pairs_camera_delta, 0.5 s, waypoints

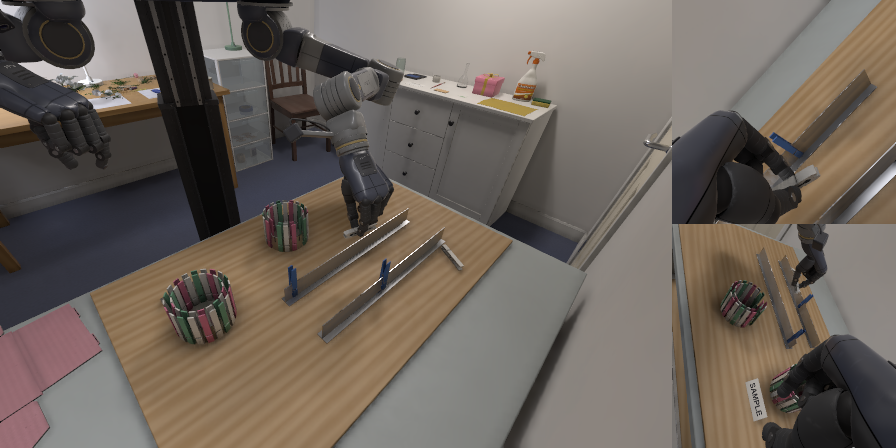R -377 -96 461, -4 79 62, 100 -1 7, 14, tips 15 26 124, 15 68 125, 7 44 74, -10 41 66, -21 39 59. L 42 5 584, -3 80 60, -51 -53 68, 0, tips 15 -38 124, 16 -58 126, 6 -45 63, -10 -43 56, -22 -42 51. Base. Camera 473, 4 -79 -61

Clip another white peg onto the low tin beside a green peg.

R: position x=+0 y=+0 z=+0 grip=+1 thumb thumb_x=+0 thumb_y=+1 thumb_z=+0 index index_x=-1 index_y=+0 index_z=+0 middle middle_x=+0 middle_y=+0 middle_z=+0 ring ring_x=+0 ring_y=+0 ring_z=-1 little little_x=+0 little_y=+0 little_z=+0 | L: position x=-28 y=-45 z=+93 rotation rx=-2.3 ry=+11.3 rz=+8.1 thumb thumb_x=+1 thumb_y=-11 thumb_z=-4 index index_x=+1 index_y=+11 index_z=-4 middle middle_x=+0 middle_y=+0 middle_z=+0 ring ring_x=+0 ring_y=+0 ring_z=+0 little little_x=+1 little_y=+1 little_z=+0 | base forward=+0 left=+0 turn_left=+0.0
